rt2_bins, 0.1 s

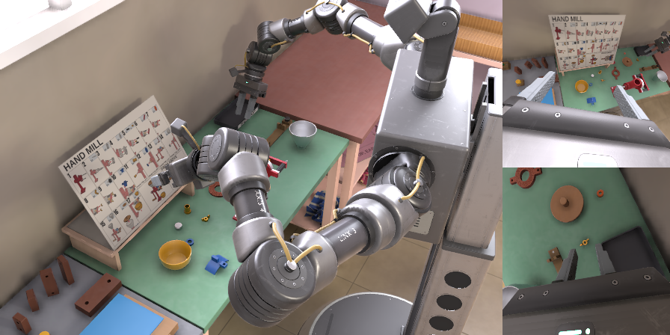R 611 -432 769, 13 46 -88, 89 -44 -10, 34. L 511 269 1117, 60 -45 -66, -60 -80 0, 110. Base. Camera 93 1090 1908, 23 -72 -65, -95 -31 0

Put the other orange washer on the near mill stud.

0 128 129 128 128 128 128 176 128 128 128 128 128 128 0 128 128 138
